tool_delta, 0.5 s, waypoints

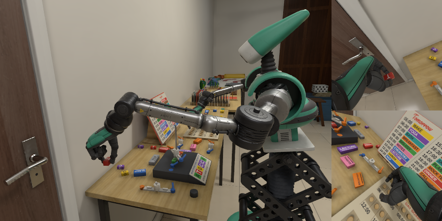R 162 449 1292, 1 98 -17, -99 -1 -11, 25, tips 15 19 124, 15 74 125, 6 44 74, -10 40 66, -21 39 60. L -198 312 614, 4 99 16, 98 -1 -20, 6, tips 15 -31 124, 16 -61 126, 6 -45 66, -10 -41 60, -21 -41 54. Base. Camera 519, -1 25 97, 100 4 0

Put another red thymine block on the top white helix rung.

R500500500500500500499t500500500i500500500m500500500r500500500l501500499 L500500500500500500494t501495499i501505498m500500500r500500500l500500500 B496470500
